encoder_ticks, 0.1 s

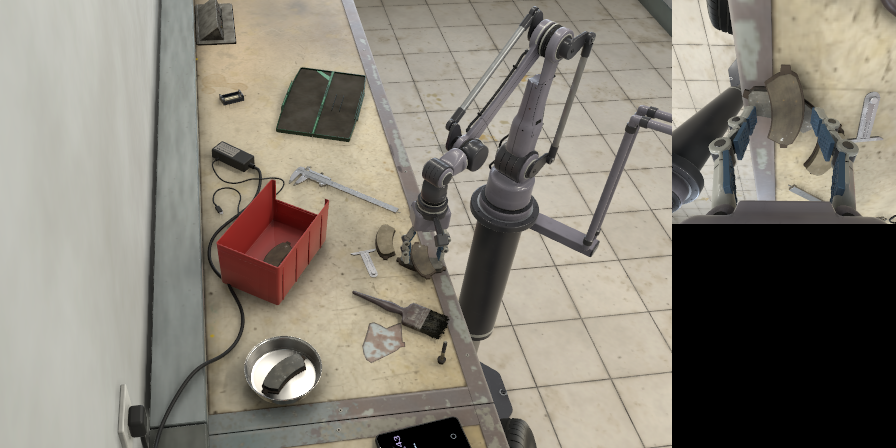R joints 10 -3 128 0 90 -55, 306 -55 35, 1 0 -100, 71 -71 0, 66. Camera 1392 443 1247, -60 -41 -69, -59 81 4
2166,2016,3510,2051,3069,1419,66

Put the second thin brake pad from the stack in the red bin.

2166,2017,3513,2051,3069,1418,66
